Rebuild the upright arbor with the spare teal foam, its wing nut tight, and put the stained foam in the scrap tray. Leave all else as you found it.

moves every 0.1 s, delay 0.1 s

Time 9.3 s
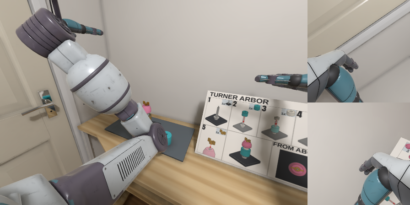C524 R594522343452503588587512547119t521486652i530630654m506630655e610617225 L429482391532496595594508468119t521513652i530370654m506370654e496585346 E540524

hold
E490502
E465508
E433515
E407520
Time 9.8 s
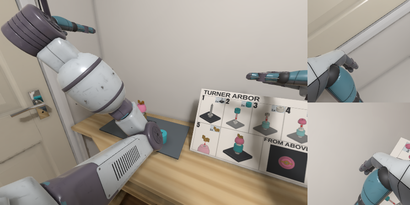C525 R586521350446503584584512553119t521486652i530630654m506630655e610617233 L417482386525496597596508475119t521513652i530370654m506370654e488584345 E536525

E399522
E412519
E442512
hold
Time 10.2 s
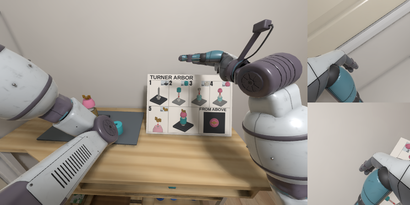C530 R531519373418503557557512581119t521486652i530630654m506630655e599615276 L362480342486496599599508514119t521513652i530370654m506370654e443582332 E513530

hold
hold
hold
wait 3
Ri498500500m500492500
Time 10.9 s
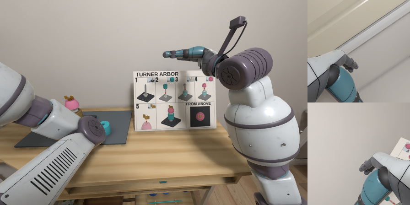C530 R521519375414503551551512585119t521486652i530630654m506630655e595614282 L354480332480496598598508520119t521513652i530370654m506370654e436582328 E509530

Ri496500500m500468494
Ri494500499m501439471
Ri494500499m502438446
Rm502463453
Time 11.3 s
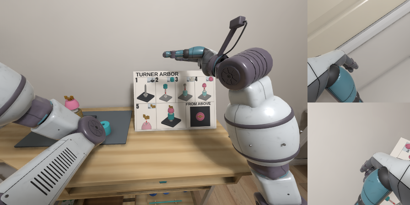C530 R521519375414503551551512585096t521486652i525629653m506578635e595614282 L354480332480496598598508521119t521513652i530370654m506370654e436582328 E509530

hold
Rm501497491
Rm501499494
hold
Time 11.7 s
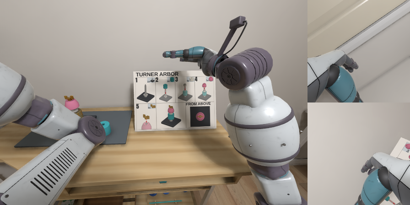C530 R521519375414503551551512585085t521486652i522629653m508554597e595614282 L354480332480496598598508520119t521513652i530370654m506370654e436582328 E509530

Li499500500m500504500
Rm500500499 Li497500500m500529496
Li494500499m501562475
Li493500499m502562452
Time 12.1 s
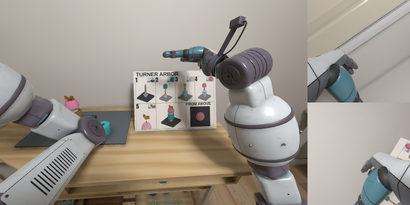C530 R521519375414503551551512585085t521486652i522629653m509554593e595614282 L354480332480496598598508520112t521514652i528371654m506391652e436582328 E509530

Lm502538449
Lm502514470
Lm501504490
Lm500502494
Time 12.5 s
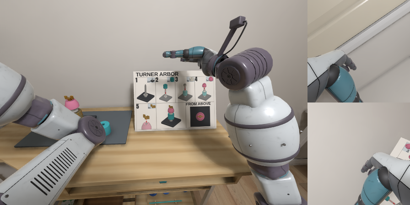C530 R521519375414503551551512585085t521486652i522629653m509554593e595614282 L354480332480496598598508521086t521514652i522371653m508445599e436582328 E509530

Ri499498501 Li500503501m500501495
R499500501501499496500t500504501i499489502 L502499503499503502500t500496501i500511502e489503498
R497500503503497491500t500507502i500486502 L505499509496508505500t500493502i500514502e480504497
R495499505505495486500t500509501i500486501 L507499514494512507500t500491501i500513501e480500498
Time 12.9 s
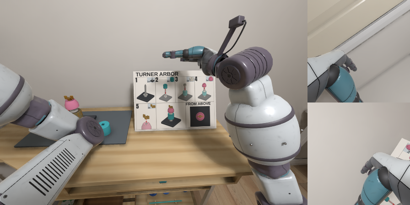C530 R521519376414506550551509586079t521489653i521621655m509554593e596613282 L355479333483497598598510518079t522511653i522379654m508446593e434582327 E509530

R493498505506494484500t500510501i500489500 L509498516493515507500t500490500i500511500e483494500
R494499505506494483500t500511500i500490500 L510497518493516508500t500489500i500510500
R494499505506494483500t500510500i500490500 L510497518493516509500t500490500i500504500
R494500506506494482500t500509500i500490500 L510498518493517509500t500490500i500504500
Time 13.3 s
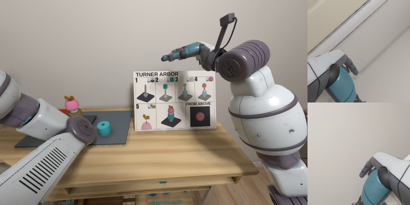C530 R518519378413522544543490590058t522502654i521606655m509554593e603606284 L360479341503506600597522496059t522498653i522393655m508446593e426581327 E509530

R493499506506494482500t500509500i500490500 L510498518493517508500t500498500i500503500e476493498
R493499505506494483500t500509500i500496500 L510498518493516508500t500489500i501515499m500500497
R493499505507494483500t500509500i500496500 L509498519492516509500t500499500i499500500m500500499
R493499505507494482500t500509500 L512497520492517509500t500497500m500500501
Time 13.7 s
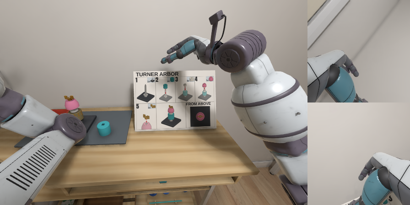C530 R516520380418541540530472591042t522513654i521597655m509554593e610596286 L365479348524518595590532471044t522488654i522403654m508446592e418578326 E509530

R493500505506494482500t500501499i501495499 L514498520492516508500i499493500
R493499505506494483500t501510499i502486498m500500497 L519502523491515507500m500500501
R493499505506494483500t500501500i500501500m499500500 L524506526489514507500
R492500505506494483500t500502500i500502501m500500501 L531510528487512506500
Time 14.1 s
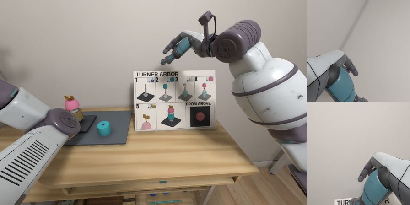C530 R513520382427557538513458590028t522522653i523587654m509554591e614586289 L373480357541534585577537448047t522488654i521396655m508446593e414573327 E509530

R492500505506494483500i499507501 L537514529486509505500e490507495
R492500505506494482500i499503500 L542518529485505504500e468521484
R491499505506494482500 L543522527485502502500e451525475
R490499504506494483500 L542524524486499500500e446519471
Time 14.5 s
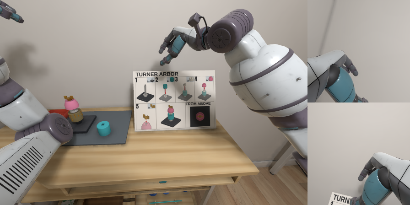C530 R510521384441572538493449586032t522521653i522594655m509554593e615575292 L389487369546554571569529433047t522488654i521396654m508446593e408576324 E509530

R491500504506494483500 L543525522487497500500e446509471
R492500504506494483500 L545526522487495499500e448497473
R492501505506494483500 L545527522487494498500e451484476
R492500504506494482500 L545527521487494498500e456473480
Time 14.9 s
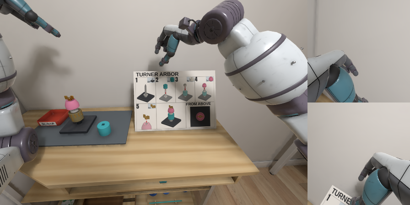C530 R507522386457581540472446580032t522522653i521594655m509554593e614566296 L408499378541567561573516434047t522488654i521396654m508446593e385579312 E509530

R491500504506494482500 L544527521487495498500e463464485
R491500504506494483500 L539525519488495498500e474462491
R491502504506494483500 L532521516490496499500e484466496
R493502504506495484500 L521514510494498499500e492477498
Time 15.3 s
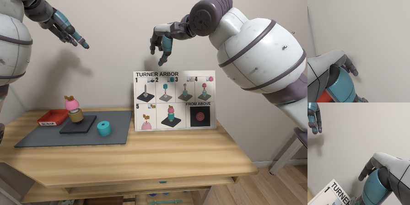C530 R504522388475586544452450572032t522522653i521594655m509554593e612556299 L425510386537577552579503439047t522488654i521396654m508446593e370565306 E509530

R493501503505495487500 L509506504497499499500e496490499
R495500501503497491500
L500499500
hold
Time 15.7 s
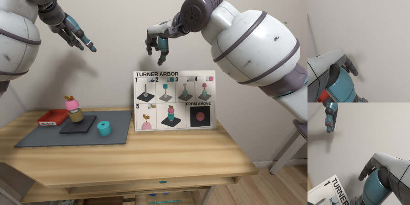C530 R502522389488587548440455566032t522522653i521594655m509554593e610550301 L429513387537579549580500440047t522488654i521396654m508446593e368559306 E509530

R501500501
hold
hold
B500500501
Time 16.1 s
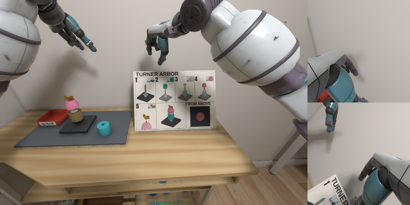C530 R502522389488587548440455566032t522522653i521594655m509554593e609550301 L429513388537579549580500440047t522488654i521396654m508446593e368559306 E509530

B499498509
B498494522
B497489537
B497485550
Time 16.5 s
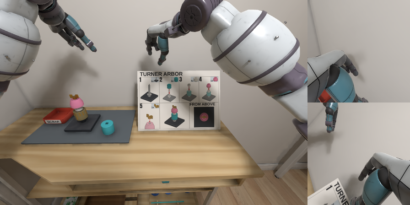C530 R502522389487587548440455566032t522522653i521594655m509554593e610550300 L429513388537579549580500440047t522488654i521396654m508446593e369559308 E509530

B496483561
B495481569
B495479574
B495478575
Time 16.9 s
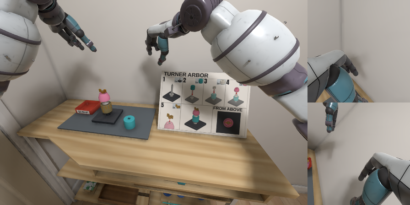C530 R502522389487587548440455566032t522522653i521594655m509554593e612550299 L429513388537579549580500440047t522488654i521396654m508446593e371559310 E509530

B495479573
B496481567
B496484559
L500500501500500500500 B497487548
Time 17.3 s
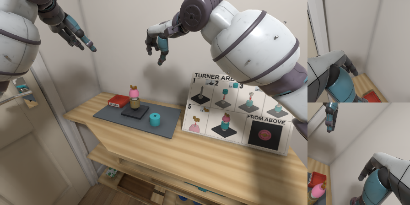C530 R502522389488587548440455566032t522522653i521594655m509554593e611550300 L429513388537579549580500440047t522488654i521396654m508446593e370559309 E509530

B497490536
L501500500 B499494521
hold
hold
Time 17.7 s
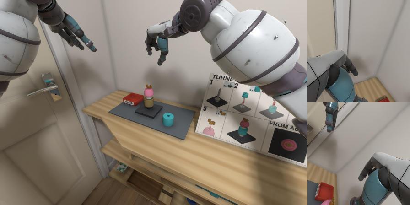C530 R502522389488587548440455566032t522522653i521594655m509554593e610550302 L429512387537579549580500440047t522488654i521396654m508446593e368559306 E509530

hold
hold
hold
hold
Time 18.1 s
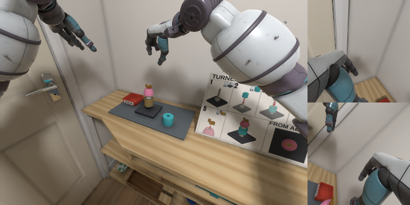C530 R502522389488587548440455566032t522522653i521594655m509554593e610550301 L429513387537579549580500440047t522488654i521396654m508446593e368559306 E509530

hold
hold
R499507505495503500500
R498514510491506500500
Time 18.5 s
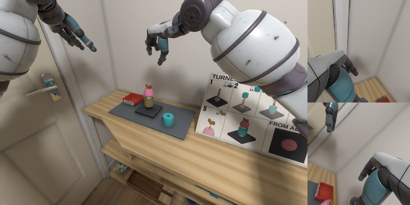C530 R502523389488587548440455566032t522522653i521594655m509554593e609550301 L429513387537579549580500440047t522488654i521396654m508446593e368559306 E509530

R496519513488508500500
R496520514486510500500
R496519512486510499500
R496518511486509499500
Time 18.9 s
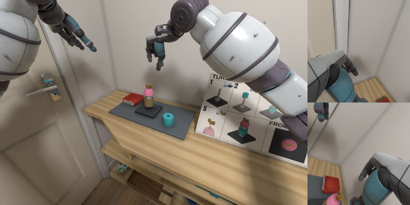C530 R501531394492595532450469581032t522522653i521594655m509554593e603548305 L429513387537579549580500440047t522488654i521396654m508446593e368559306 E509530

R496518510488507499500
R496519512490505499500
R494526519489504498500
R492533526488502497500e474498510
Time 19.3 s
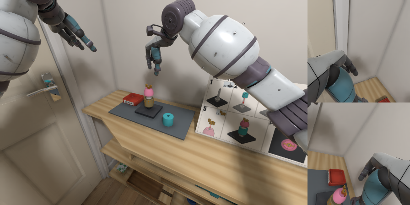C530 R500539399496599515457484589032t522522653i521594655m509554593e596546309 L429513387537579549580500440047t522488654i521396654m508446593e368559306 E509530

R491533526489501497500
R494527521492501497500
R497515511496500499500
hold
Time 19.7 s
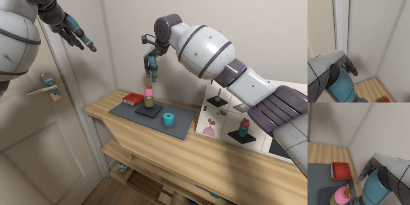C530 R497552407500600500458500591032t522522653i521594655m509554593e585546312 L429513387537579549580500440047t522488654i521396654m508446593e369559306 E509530

R501499500501500500500
hold
R499500498
R499502488
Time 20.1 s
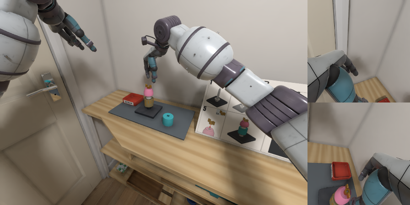C530 R497552408500600500458500591032t522522653i521594655m509554593e583546313 L429512387537579549580500440047t522488654i521396654m508446593e368559306 E509530

R499503477
R499503470
R499504469e516506494
R499507474
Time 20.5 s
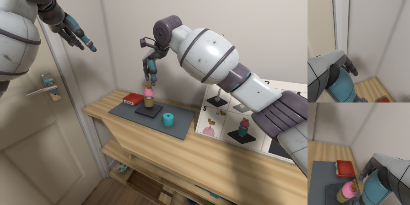C530 R496554398500600501458499591032t522522653i521594655m509554593e588549311 L429513387537579549580500440047t522488654i521396654m508446593e368559306 E509530

R499510480
R499516490
R501518498
R508513503
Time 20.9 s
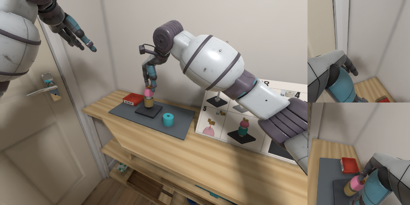C530 R496559391500600501458499591032t522522653i521594655m509554593e593553309 L429513388537579549580500440047t522488654i521396654m508446593e368559306 E509530

R516504505
R517500509
R513500514
R506501518
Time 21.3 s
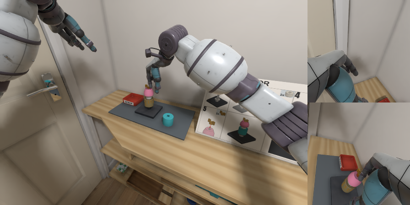C530 R501561394500600500458500591031t522522653i522593655m509554593e596555308 L429513388537579549580500440047t522488654i521396654m508446593e368559306 E509530

R499501520
R491501517i499503500
R485501512i499504500
R480500503i499505500e488494505
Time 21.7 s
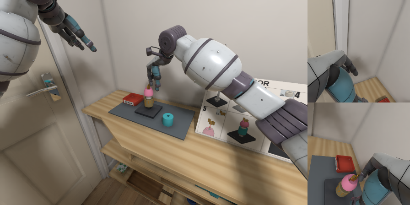C530 R500561401500600500458500591031t522522653i522592654m509554593e592554310 L429513388537579549580500440047t522488654i521396654m508446593e368559306 E509530

R481499496
R484499489
R490500484
R498500481
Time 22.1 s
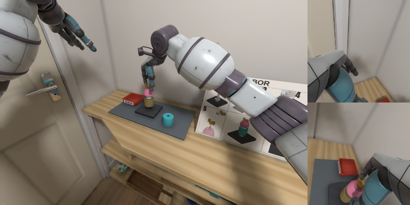C530 R493561399500600500458500591034t522522653i521598654m509554593e588552311 L429513387537579549580500440047t522488654i521396654m508446593e368559306 E509530

R505500482i500497500
R512499486i500495500
R517499492i501493500
R520499500i500492500
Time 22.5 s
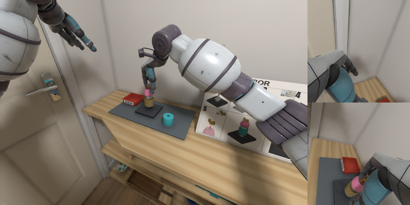C530 R496561392500600501458499591035t522521653i522599655m509554593e592554309 L429513387537579549580500440047t522488654i521396654m508446593e368559306 E509530

R520500508i500494500
R515501515
R507501519i499500500
R498501519
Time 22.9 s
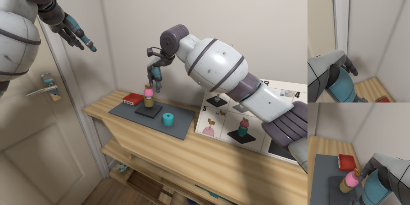C530 R502560396500600500458500591030t522521653i522590655m509554593e595555308 L429512387537579549580500440047t522488654i521396654m508446593e368559306 E509530

R491501517i499503500
R485501511i499505500
R481500504i498506500e487494505
R482500496i498506500
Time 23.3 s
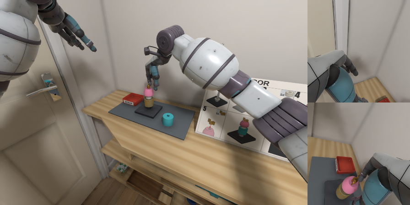C530 R498561401500600500458500591031t522522653i522591654m509554593e590553310 L429513387537579549580500440047t522488654i521396654m508446593e368559306 E509530

R484499490
R489500492i499502500
hold
R499500499i499498500
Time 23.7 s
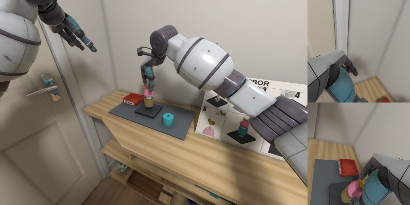C530 R493561399500600500458500591034t522522653i521598655m509554593e587553311 L429513388537579549580500440047t522488654i521396654m508446593e368559306 E509530

hold
R500500498i500496500
R500500491
R501500484i500495499
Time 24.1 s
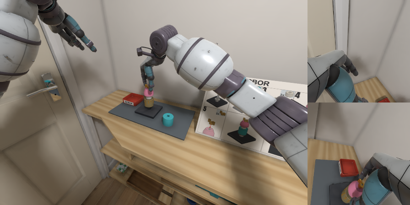C530 R493561398500600500458500591034t522521653i521597655m509554593e587553311 L429513388537579549580500440047t522488654i521396654m508446593e368559306 E509530

R507500483
R512500486i500494499
R517499492i500494500
R519500499i500494500
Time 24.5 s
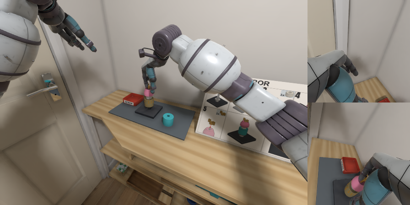C530 R496561392500600501458499591033t522521653i521595654m509554593e592555309 L429513388537579549580500440047t522488654i521396654m508446593e368559306 E509530

R518500508
R514501515
R507501519i499501500
R499501519i499503500e491493505
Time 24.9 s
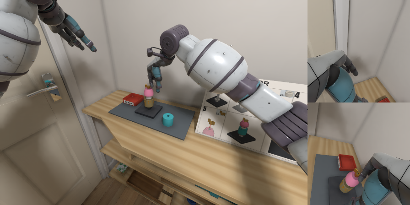C530 R502560396500600500458500591030t522521653i522589654m509554593e595555308 L429513388537579549580500440047t522488654i521396654m508446593e368559306 E509530

R491501516i499505500
R485500512
R481500504i498506501
R481500497i499506501
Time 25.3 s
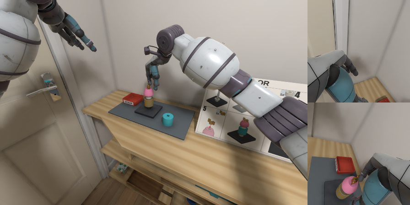C530 R498560401500600500458500591031t522522653i522591654m509554593e590553310 L429512387537579549580500440047t522488654i521396654m508446593e368559306 E509530

R484500489i499505500
R489500484
R497500481
R504500481i500497500
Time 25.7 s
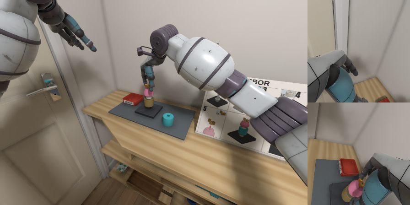C530 R493560397500600500458500591035t522522653i521599655m509554593e588553311 L429513387537579549580500440047t522488654i521396654m508446593e368559306 E509530

R511499486i500495500
R516499491i500493500
R520500500i500492500e515498494
R521501508i499493499
